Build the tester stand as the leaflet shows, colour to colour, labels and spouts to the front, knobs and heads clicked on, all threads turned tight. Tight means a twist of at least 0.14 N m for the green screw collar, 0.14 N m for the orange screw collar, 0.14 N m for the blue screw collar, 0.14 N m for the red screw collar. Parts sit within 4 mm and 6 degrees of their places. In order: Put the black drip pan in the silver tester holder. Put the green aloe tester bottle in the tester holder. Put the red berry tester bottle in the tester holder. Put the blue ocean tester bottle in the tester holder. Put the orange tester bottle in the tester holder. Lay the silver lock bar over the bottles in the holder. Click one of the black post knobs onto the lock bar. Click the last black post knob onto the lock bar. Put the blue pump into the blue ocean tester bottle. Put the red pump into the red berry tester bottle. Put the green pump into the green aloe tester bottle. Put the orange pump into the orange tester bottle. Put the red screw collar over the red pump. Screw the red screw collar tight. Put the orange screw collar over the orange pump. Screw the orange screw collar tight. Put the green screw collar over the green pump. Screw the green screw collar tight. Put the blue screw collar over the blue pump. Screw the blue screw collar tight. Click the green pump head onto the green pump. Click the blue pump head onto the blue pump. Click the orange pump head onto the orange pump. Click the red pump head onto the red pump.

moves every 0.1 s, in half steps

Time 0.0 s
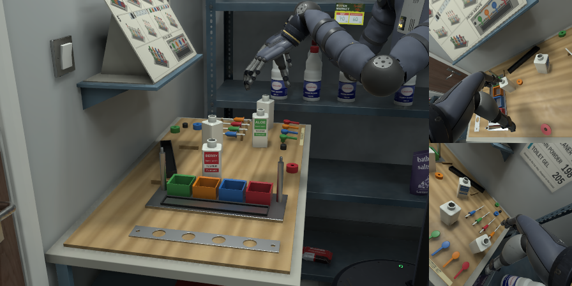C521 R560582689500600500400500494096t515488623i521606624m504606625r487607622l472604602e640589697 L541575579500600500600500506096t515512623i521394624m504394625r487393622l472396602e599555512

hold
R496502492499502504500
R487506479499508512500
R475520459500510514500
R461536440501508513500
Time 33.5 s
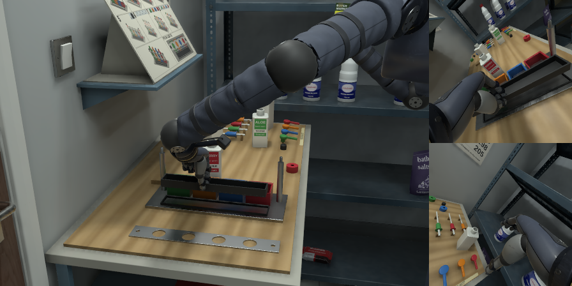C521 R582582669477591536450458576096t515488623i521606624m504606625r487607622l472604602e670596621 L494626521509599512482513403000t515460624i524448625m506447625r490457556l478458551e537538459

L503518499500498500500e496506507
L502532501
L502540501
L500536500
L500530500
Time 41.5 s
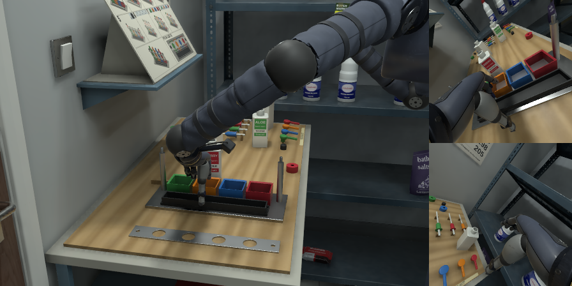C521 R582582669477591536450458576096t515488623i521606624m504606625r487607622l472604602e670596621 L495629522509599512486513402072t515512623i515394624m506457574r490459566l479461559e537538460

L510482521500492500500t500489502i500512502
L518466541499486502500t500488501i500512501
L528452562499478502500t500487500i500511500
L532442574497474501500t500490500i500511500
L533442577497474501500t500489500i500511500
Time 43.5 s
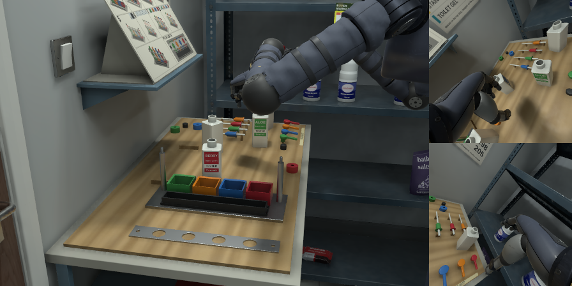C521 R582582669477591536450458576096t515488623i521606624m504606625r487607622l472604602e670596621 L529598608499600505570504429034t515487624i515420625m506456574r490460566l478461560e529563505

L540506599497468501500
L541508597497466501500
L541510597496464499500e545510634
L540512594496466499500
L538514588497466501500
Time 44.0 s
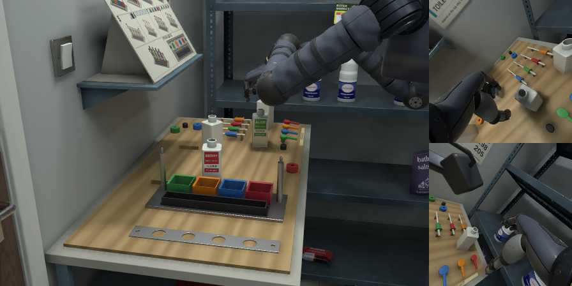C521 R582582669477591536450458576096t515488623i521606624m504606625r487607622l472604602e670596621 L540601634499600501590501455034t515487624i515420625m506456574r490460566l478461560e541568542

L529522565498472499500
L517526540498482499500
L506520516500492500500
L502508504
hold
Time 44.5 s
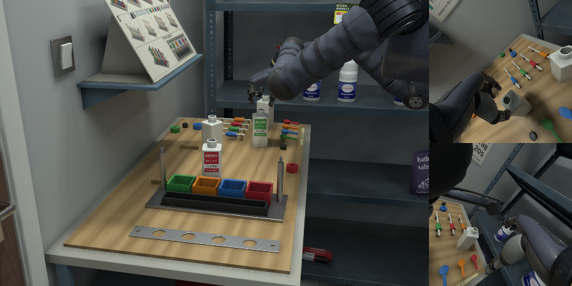C521 R582582669477591536450458576096t515488623i521606624m504606625r487607622l472604602e670596621 L543606642500600500594500466034t515487624i515420625m506456574r490460566l478461560e550568555

L500500500500500500500
hold
hold
hold
L498516499t500498500i500502500
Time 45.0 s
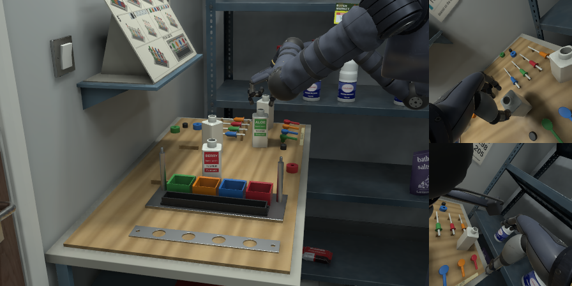C521 R582582669477591536450458576096t515488623i521606624m504606625r487607622l472604602e670596621 L543606642500600500594500466034t515487624i515420625m506456574r490460566l478461560e550568555

L497530501t500494500i500505500
L499532502
L500526500i500505500
L503518499t500496500i500504500
L501510498i500504500
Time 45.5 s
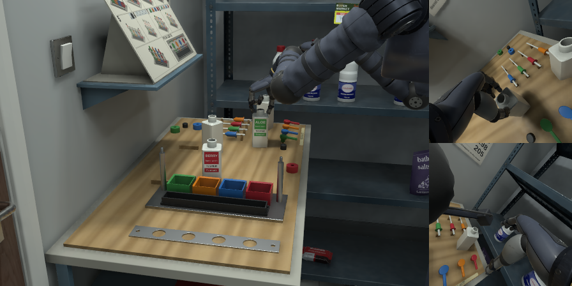C521 R582582669477591536450458576096t515488623i521606624m504606625r487607622l472604602e670596621 L543613642500600500594500466024t515480624i515426625m506456574r490460566l478461560e552571554

L500502500t500496500i500504500
Lt500496500i500504500
Lt500496500i500504500
L500500500t500496500i500504500
Lt500496500i500504500
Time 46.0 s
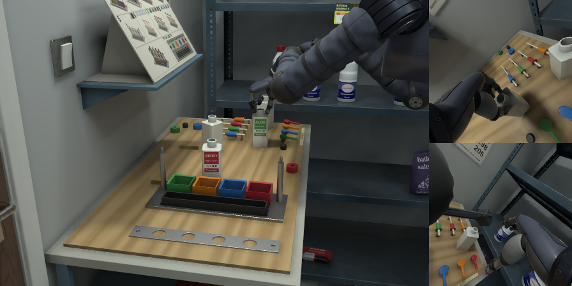C521 R582582669477591536450458576096t515488623i521606624m504606625r487607622l472604602e670596621 L543613642500600500594500466016t515475624i516432625m506457574r490460566l478461560e552571554

Lt499496500i499504500
Lt499496500i499504500
Lt500499500i500501500
Lt501494498i501507498m500500499r500500499l501500499
Lt501487496i502513496m500500497r500500497l501500497
L498496499t501483495i502517495
L493478488i502515495m500500497r500500497e484492492
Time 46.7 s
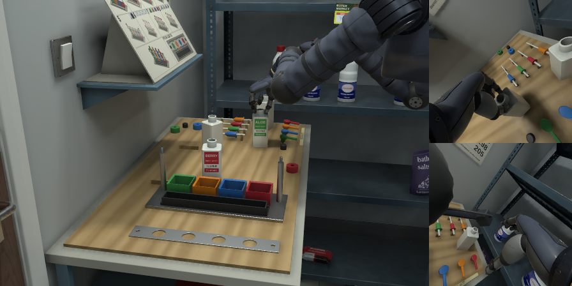C521 R582582669477591536450458576096t515488623i521606624m504606625r487607622l472604602e670596621 L543613642500600500594500466011t515472624i515435625m506456572r490460564l479461557e552571554

L483460474t502483495i503516495m500500497r500500497l501500497e470488480
L466466451500502500500m500500497
L450482428500504500500i502515495m500500497r500500497
L439492418500504500500m500500497r499500497l500500498
L432494421501504498500
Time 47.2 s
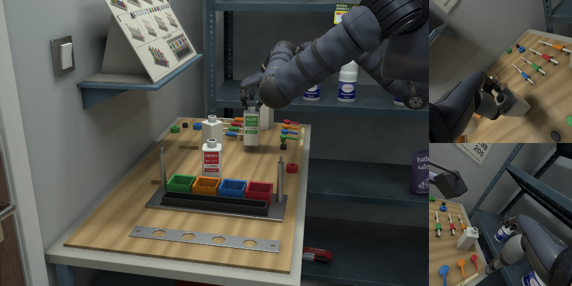C521 R582582669477591535450458576096t515488623i521606624m504606625r487607622l472604602e670596621 L532606628499600500593501464011t515472624i515435625m506456568r491460560l480461554e541570539

L429494426m500500497r500499497l500500498e458488419
L427494430498502499500e460482423
L423490432m500500497r500499498l500499499e468480426
L422490433500502500500e474480427
L421490435e477476430
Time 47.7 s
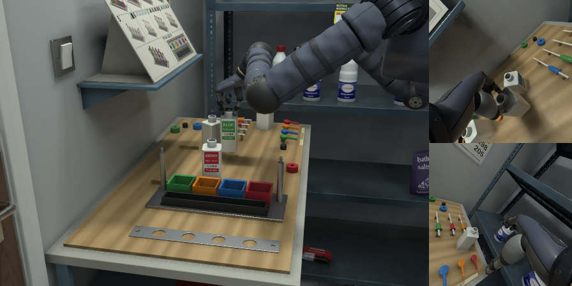C521 R582582669477591535450458576096t515488623i521606624m504606625r487607622l472604602e670596621 L512604608500600501593500462011t515471624i515435625m506456564r490459557l479460552e532566518

L422492433m500499499r500499499l500499499
L425490433499502502500
L426490431
L429490426500502500500r499499499l500499499
L435490421
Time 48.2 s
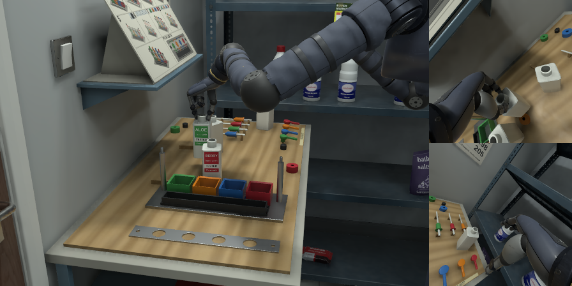C521 R582582669477591535450458576096t515488623i521606624m504606625r487607622l472604602e670596621 L491602589500600500592500461011t515471624i515435625m506455563r490458556l478459551e528559499

L444490415500502500500e497462426
L452488410500504500500e500456421
L467490406500504500500
L479490402500504500500
L489490401500506500500
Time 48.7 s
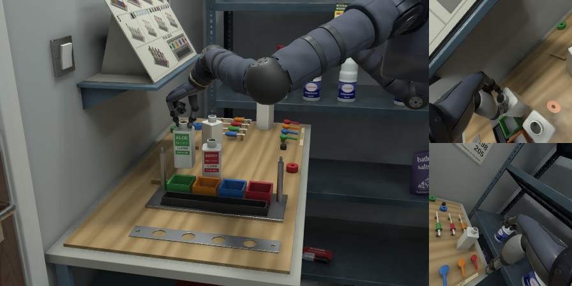C521 R582582669477591535450458576096t515488623i521606624m504606625r487607622l472604602e670596621 L479599564500600500591500458011t515471624i515435625m506455563r490457556l478458550e530548477

L496494406500506500500
L496498423500508500500
L499500444500508500500
L500500471
hold
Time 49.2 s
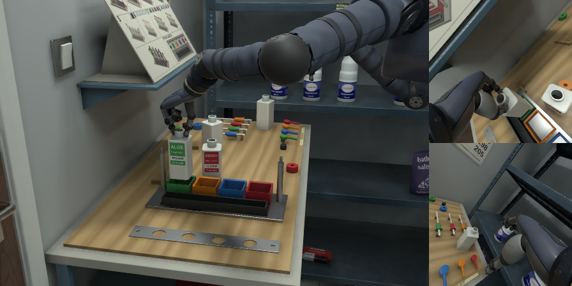C521 R582582669477591536450458576096t515488623i521606624m504606625r487607622l472604602e670596621 L478599545499600500588501453011t515471624i515435625m506455563r490457556l478458550e535535462

hold
hold
hold
L500502500500502500500
L499506502
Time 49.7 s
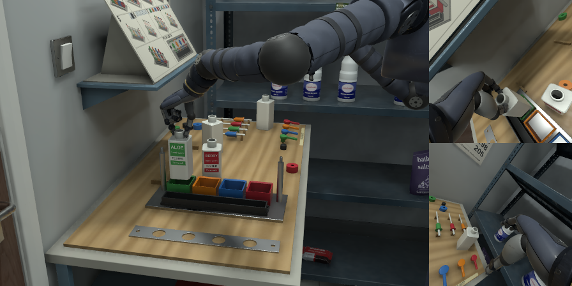C521 R582582669477591536450458576096t515488623i521606624m504606625r487607622l472604602e670596621 L478599545500600500588501452011t515471624i515435625m506455563r490457556l478458550e534535462

L499512502500502500500
L500516500t501484495i503516495r500499500
L500518500
L500520500
L503526499
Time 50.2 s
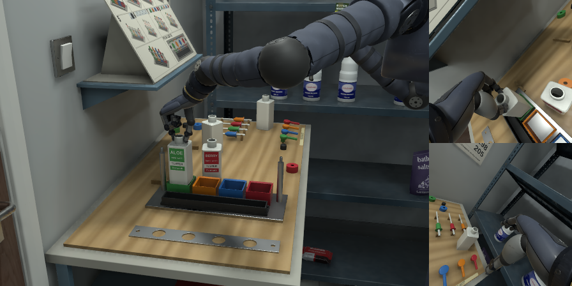C521 R582582669477591536450458576096t515488623i521606624m504606625r487607622l472604602e670596621 L478603546500600500587500451011t515471624i516435625m506455563r490457556l478458550e535537463

L503532499
L500532500
L500526500
L502516501502500501500
L501508498
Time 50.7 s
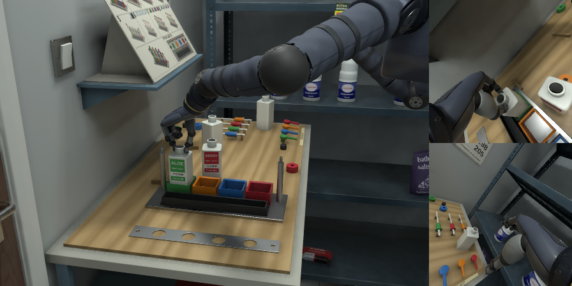C521 R582582669477591536450458576096t515488623i521606624m504606625r487607622l472604602e670596621 L478611546499600501587501451011t515471624i516435625m506455563r490457556l478458550e535541464

hold
L500500500
hold
hold
hold
Lt501488497i501512497
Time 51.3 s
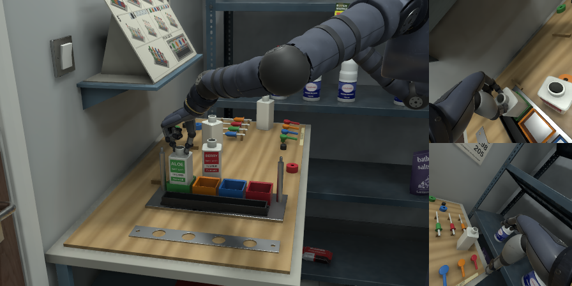C521 R582582669477591536450458576096t515488623i521606624m504606625r487607622l472604602e670596621 L478611546499600501587501451011t515471624i516435625m506455563r490457556l478458550e535541464

L500498500t500496499i500504499
Lt500501500i500499500
L500494500t500502500i501498500
L503474502500504500500t500503500i501497500
L508458506500512500500t500504500i500496500
